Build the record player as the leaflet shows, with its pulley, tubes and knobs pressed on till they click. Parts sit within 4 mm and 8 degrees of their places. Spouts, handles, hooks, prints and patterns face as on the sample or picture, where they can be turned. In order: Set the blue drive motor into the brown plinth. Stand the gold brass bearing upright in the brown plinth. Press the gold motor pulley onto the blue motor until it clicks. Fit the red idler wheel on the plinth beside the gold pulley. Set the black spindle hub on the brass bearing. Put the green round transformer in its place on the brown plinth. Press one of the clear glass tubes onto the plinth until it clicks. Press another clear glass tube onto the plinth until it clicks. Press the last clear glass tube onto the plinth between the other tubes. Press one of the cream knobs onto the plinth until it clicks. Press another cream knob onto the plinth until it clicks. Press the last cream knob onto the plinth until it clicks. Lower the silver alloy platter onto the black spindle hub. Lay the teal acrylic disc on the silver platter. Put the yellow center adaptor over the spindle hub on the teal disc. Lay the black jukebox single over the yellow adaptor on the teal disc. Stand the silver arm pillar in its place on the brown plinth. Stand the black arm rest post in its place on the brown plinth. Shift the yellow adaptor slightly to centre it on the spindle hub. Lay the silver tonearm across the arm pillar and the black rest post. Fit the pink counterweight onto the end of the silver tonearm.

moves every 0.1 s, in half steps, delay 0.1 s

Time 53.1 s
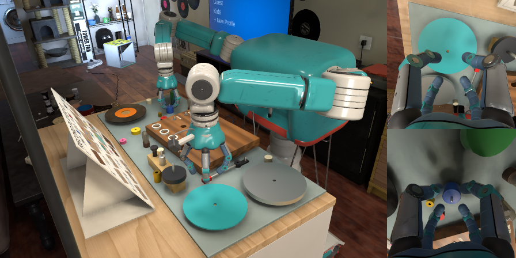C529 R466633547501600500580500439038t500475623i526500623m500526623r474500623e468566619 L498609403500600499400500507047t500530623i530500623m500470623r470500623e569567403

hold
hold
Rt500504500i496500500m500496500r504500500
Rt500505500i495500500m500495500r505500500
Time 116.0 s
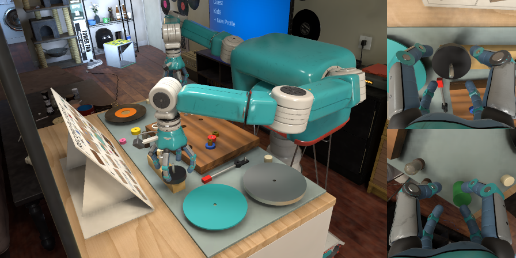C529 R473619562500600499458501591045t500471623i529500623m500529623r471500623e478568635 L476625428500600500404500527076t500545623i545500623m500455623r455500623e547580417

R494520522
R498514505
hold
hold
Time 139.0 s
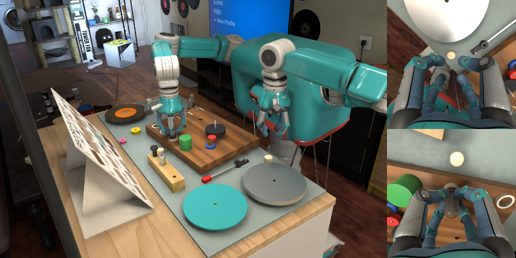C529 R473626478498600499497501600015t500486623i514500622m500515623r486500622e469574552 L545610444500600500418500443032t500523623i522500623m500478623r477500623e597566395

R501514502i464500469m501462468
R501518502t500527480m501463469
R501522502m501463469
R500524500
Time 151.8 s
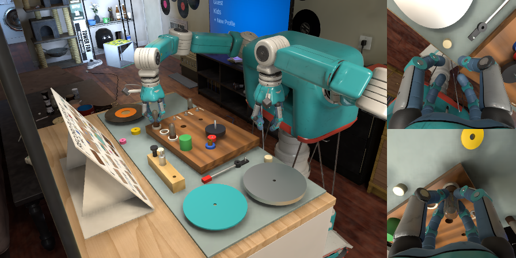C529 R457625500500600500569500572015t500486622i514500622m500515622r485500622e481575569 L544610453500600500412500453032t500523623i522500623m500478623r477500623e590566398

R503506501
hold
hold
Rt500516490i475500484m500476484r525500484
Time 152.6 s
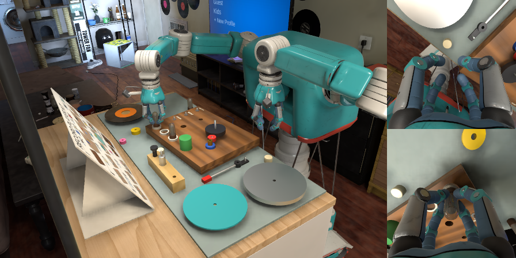C529 R457626500500600499569501572014t500487621i513500622m500514622r486500622e481576570 L544610453500600500412500453032t500523623i522500623m500478623r477500623e590566398

R500520500
R501524502502500499500
R501526502
R501530502
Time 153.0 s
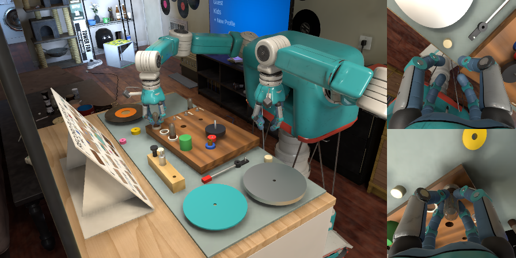C529 R457627500499600499569501572014t500487621i513500622m500514621r486500621e481576569 L545610453500600500412500453032t500523623i522500623m500478623r477500623e590566398

R501536502
R501540502
R497500499500500500500
R498500501502500499500
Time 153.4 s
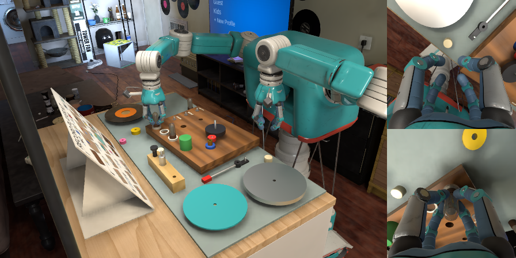C529 R457627500499600499569502572014t500487621i513500622m500514621r486500621e481576569 L545609453500600500412500453032t500523623i522500623m500478623r477500623e590566398

hold
hold
hold
hold
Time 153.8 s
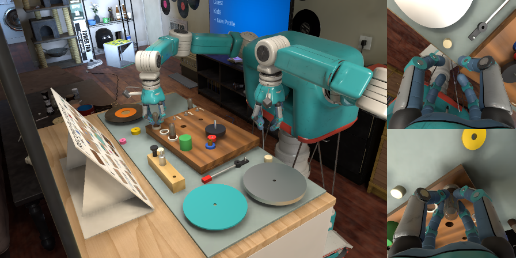C529 R457627500499600500569501572014t500487621i513500622m500514621r486500621e481576569 L544610453500600500412500453032t500523623i522500623m500478623r477500623e590566398

R501498502501500497500
R501494502
hold
R501494502
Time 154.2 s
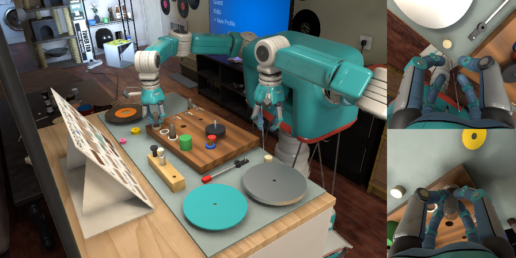C529 R457627500500600500569500572014t500487621i513500622m500514621r486500621e481576569 L544610453500600500412500453032t500523623i522500623m500478623r477500623e590566398

hold
hold
Rt500513492i479500487m500480488r520500488
Rt500499500i499500500m500499500r501500500
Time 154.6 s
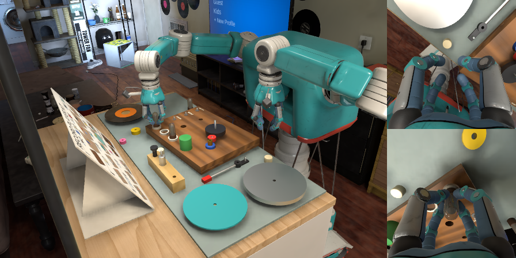C529 R457627500500600500569500572014t500487621i513500622m500514622r486500622e481576569 L544610453500600500412500453032t500523623i522500623m500478623r477500623e590566398

Rt500499500i501500500m500501500r499500500
Rt500498500i502500500m500502500r498500500
Ri502500499r499500499
Rm500501499
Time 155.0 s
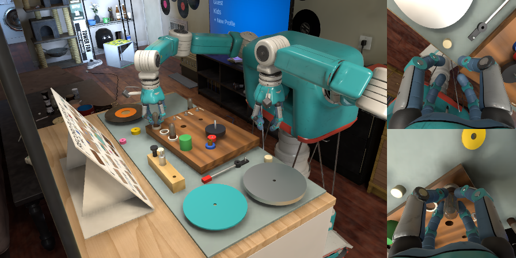C529 R457626500500600500569500572019t500484622i516500623m500517623r483500623e481576569 L544610453500600500412500453032t500523623i522500623m500478623r477500623e590566398

hold
hold
R503490501
R503478501
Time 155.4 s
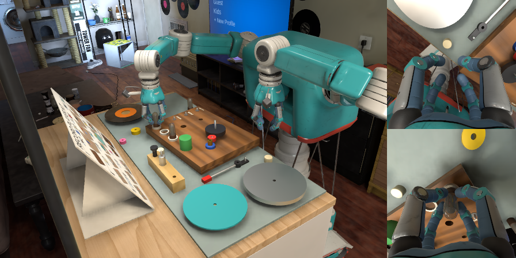C529 R457626500500600500569500572021t500483622i517500622m500517622r482500622e481575569 L544610453500600500412500453032t500523623i522500623m500478623r477500623e590566398

R504456502
R506432506
R514422520500496500500
R526426538501490502500t500499500i502500500r499500500
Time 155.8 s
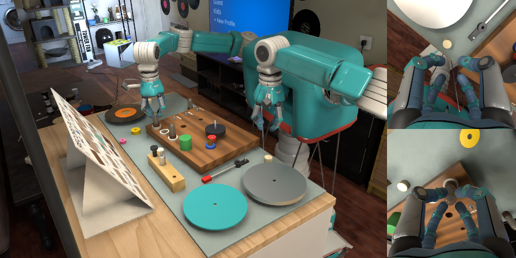C529 R458615501500600500569500572021t500483622i517500622m500518622r482500622e482569570 L544610453500600500412500453032t500523623i522500623m500478623r477500623e590566398

R540450558501486502500t500498501i503500501m500502501r498500501
R550482573500484500500t500497501
R554506580500482500500i502500501m500502501r498500501
R555516581500482500500m500502501
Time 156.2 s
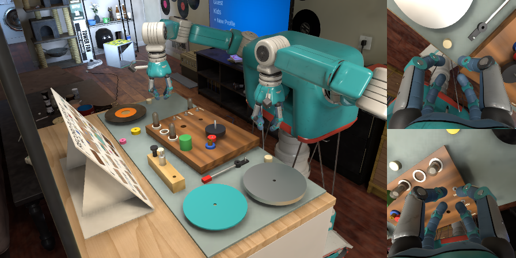C529 R466608514499600500561500579025t500481623i519500623m500519622r481500623e479565588 L544610453500600500412500453032t500523623i522500623m500478623r477500623e590566398

R557518580500482500500
R555520581502482499500t500499500
R554522580502482499500i501500500
R555526577502482499500
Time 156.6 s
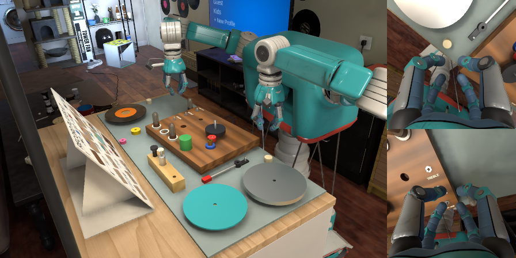C529 R477612530499600500551501586027t500480623i520500623m500520623r480500623e478566602 L544610453500600500412500453032t500523623i522500623m500478623r477500623e590566398

R547532567500484500500
R535536549500488500500
R521534529
R510526513502498499500
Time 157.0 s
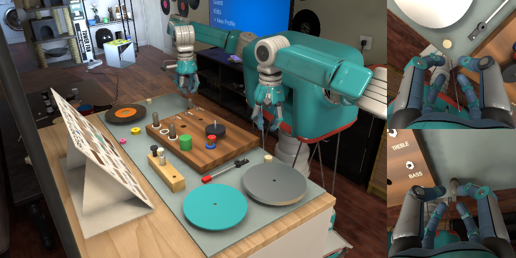C529 R487620545499600500540500591028t500479623i521500623m500520623r480500623e480570618 L544610453500600500412500453032t500523623i522500623m500478623r477500623e590566398

R502516503
hold
hold
hold
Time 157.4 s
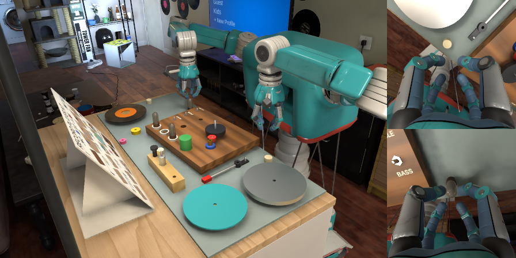C529 R487623546500600500540500592028t500479623i521500623m500520623r480500623e479571618 L544610453500600500412500453032t500523623i522500623m500478623r477500623e590566398

R503504501
R503512501
R502524499e498504501
R500534500
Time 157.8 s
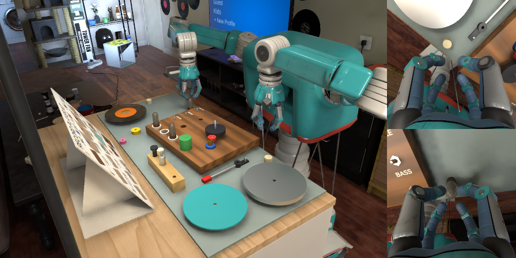C529 R488625546500600500540500592028t500479623i521500623m500520623r480500623e479572618 L544610453500600500412500453032t500523623i522500623m500478623r477500623e590566398

R500536500
R501532502
R503520501
R502512499
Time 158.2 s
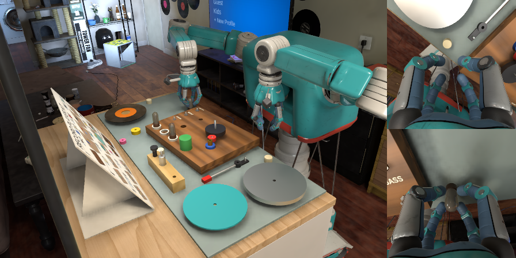C529 R487632546500600500540500592028t500479623i521500623m500520623r480500623e478575618 L544610453500600500412500453032t500523623i522500623m500478623r477500623e590566398

hold
hold
Rt500503500i496500500m500496500r503500500
Rt500504500m500495500r504500500
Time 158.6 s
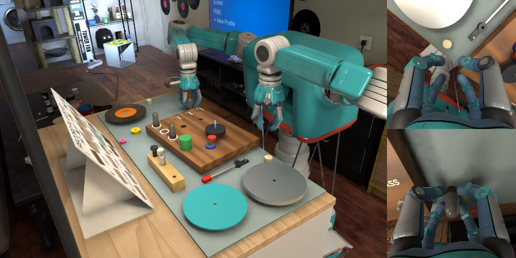C529 R488634546500600500540500592026t500480623i520500623m500520623r480500623e478576618 L544610453500600500412500453032t500523623i522500623m500478623r477500623e590566398

R501498502t500504500i495500500m500495500r504500500
Rt500504500i495500500m500495500r505500500
Rt500504500i495500500m500495500r505500500
Rt500501500i498500499m500498499r501500499
